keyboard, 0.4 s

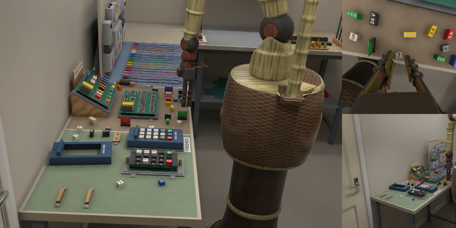R 103 736 1628, 0 100 0, -23 0 97, 27. Base. Camera 797, 2 44 90, 100 -5 0

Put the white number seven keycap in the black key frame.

> d1 f19
